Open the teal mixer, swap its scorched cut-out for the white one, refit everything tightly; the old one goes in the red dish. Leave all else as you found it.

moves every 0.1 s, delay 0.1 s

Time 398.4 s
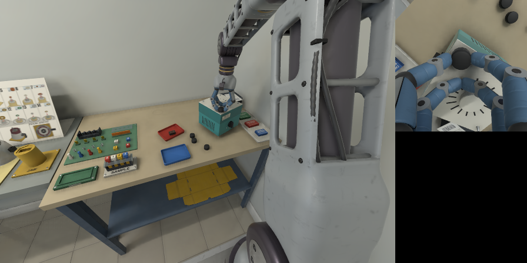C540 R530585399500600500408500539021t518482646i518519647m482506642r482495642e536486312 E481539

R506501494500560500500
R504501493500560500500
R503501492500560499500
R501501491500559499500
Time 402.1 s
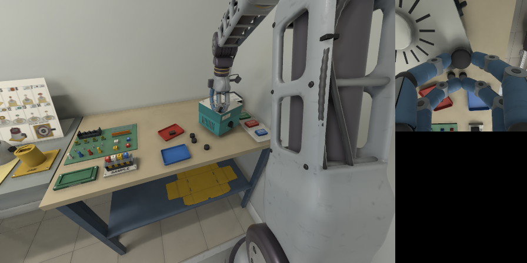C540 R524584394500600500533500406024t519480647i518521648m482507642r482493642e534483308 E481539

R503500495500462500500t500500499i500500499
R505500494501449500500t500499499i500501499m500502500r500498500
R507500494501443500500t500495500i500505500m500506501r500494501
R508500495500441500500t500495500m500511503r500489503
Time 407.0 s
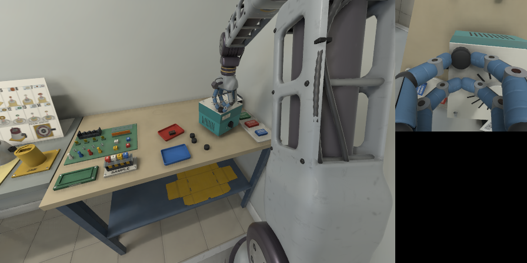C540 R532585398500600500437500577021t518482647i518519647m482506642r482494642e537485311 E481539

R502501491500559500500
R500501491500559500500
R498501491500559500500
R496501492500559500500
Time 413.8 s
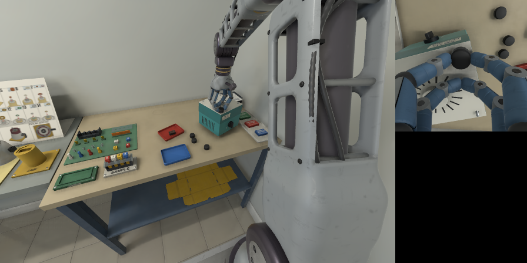C540 R527585400500600500406500467021t519482646i518519646m482505642r482494642e535486312 E481539

R509500499500559500500
R508500497500559500500
R507500495500559500500
R507501494500560500500
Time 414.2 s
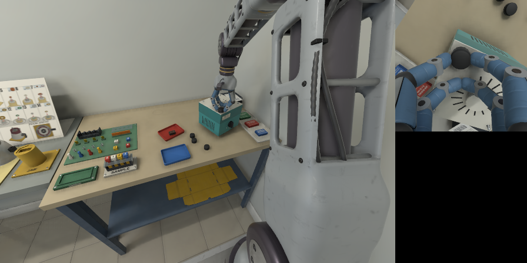C540 R531585399500600500414500551021t519481646i518519646m482506642r482495642e536486312 E481539

R505501493500560500500
R503500492500559500500
R501500491500559500500
R499501491500559500500
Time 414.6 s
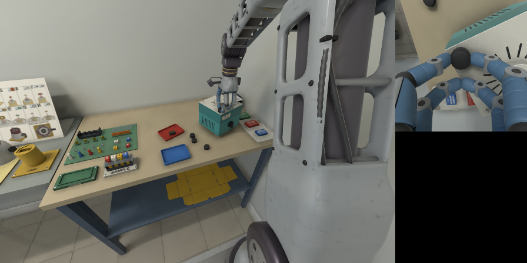C540 R533585396500600500485500599021t519481647i518518646m482506642r482495642e537484309 E481539

R497501491500559500500
R496500492500559500500
R494500493499560500500
R493501495499560500500
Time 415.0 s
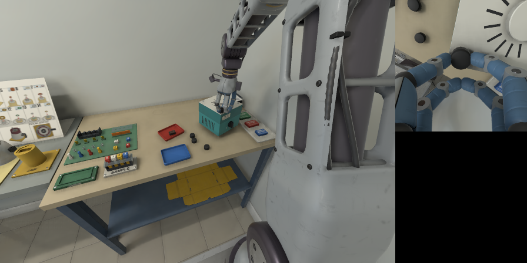C540 R532585393500600500566500575021t519481647i518519646m482506642r482495642e537482306 E481539

R492501497500559500500
R491501498500559500500
R491501500500559500500
R491500503499559500500
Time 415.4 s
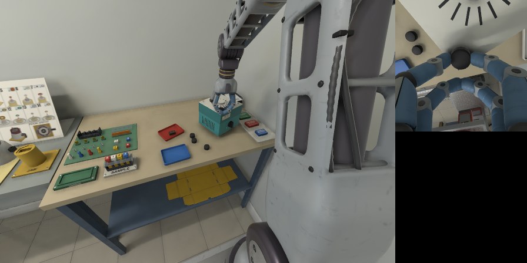C540 R528585391500600500600500497021t519481647i518519646m482506642r482495642e536482305 E481539

R492500505499559500500
R493501506500558500500
R495501506500550499500
R497500505500538500500
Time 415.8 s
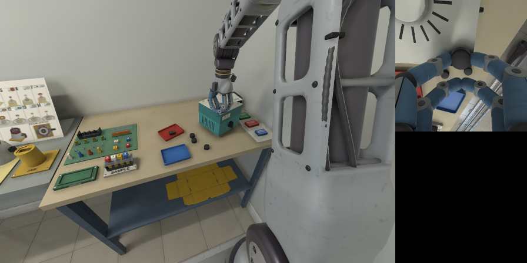C540 R525586393500600500562500422021t519482647i518519646m482506642r482495642e534483307 E481539

R498500503500522500500
hold
hold
hold
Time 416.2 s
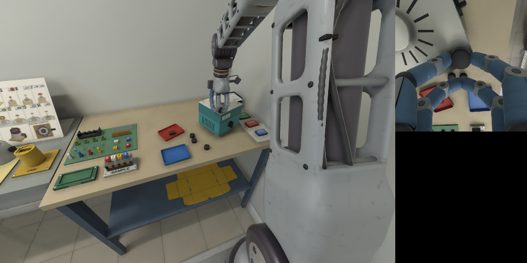C540 R524585394500600500530500405021t519482647i518519646m482506642r482495642e534484308 E481539

R500501500500499500500t500510497i500486496m500494498r500506498
R500501499500496500500t500499500i500499500m500499500r500501500
R501500497500484500500i500501500m500501500r500499500
R502500496500470500500
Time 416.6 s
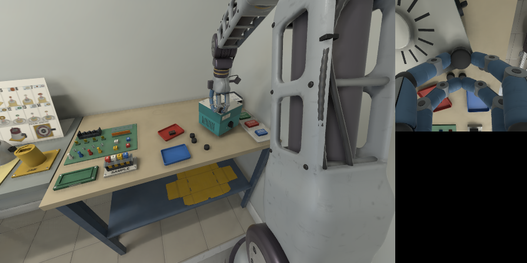C540 R524585394500600500535500406024t519480647i518520647m482507643r482494643e534483308 E481539

R504501495500456500500t500500499m500501499r500499499
R506501494500446500500t500499500i500500499
R508500495500441500500t500495499i500504499m500505500r500495500
R509499497500440500500t500494500i500505500m500511503r500488503
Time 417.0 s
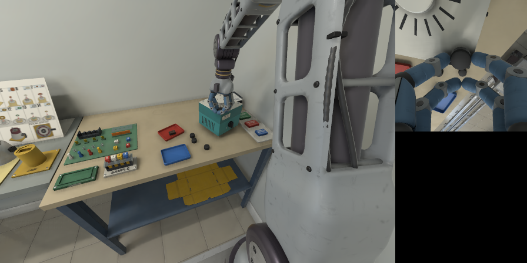C540 R526586392500600500586500450027t519478647i518521647m482508642r482492642e535482306 E481539

R509500499500441500500t500496500i500504500m500513504r500487504
R509500500500441500500t500500501i500501500m500510503r500489503
R509500502500440500500t500502500i500499500m500506502
R508500504500440500500m500504501r500496501
